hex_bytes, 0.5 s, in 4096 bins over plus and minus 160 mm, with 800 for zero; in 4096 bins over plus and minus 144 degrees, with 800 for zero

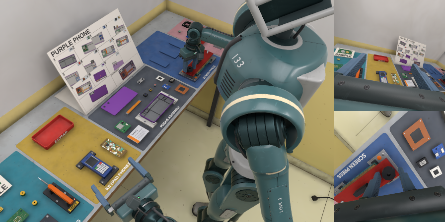R 166 936 1109, 0 100 0, -84 0 -54, 43. L -99 725 398, -66 7 75, 74 -12 66, 110. Base. Camera 993, 5 75 66, 100 -6 0

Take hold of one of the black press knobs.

80D7FA80A7FE80246F9CB800800800800800800000800800800
